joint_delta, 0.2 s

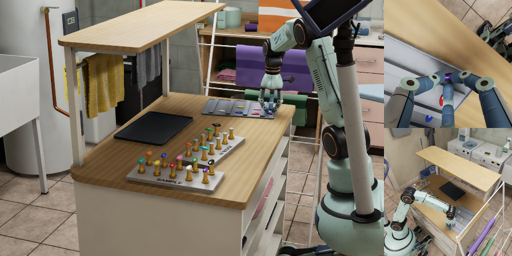R joints 55 12 99 12 62 -155, 288 -369 878, 0 1 -100, -9 100 1, 12, tips 0 -14 147, 12 7 147, -13 8 147. Torso joints 82. Base. Camera -60 1735 1600, 29 -89 -36, -95 -31 0

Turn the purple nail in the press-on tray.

R493500502493495339499t500500500i500500500m501499500
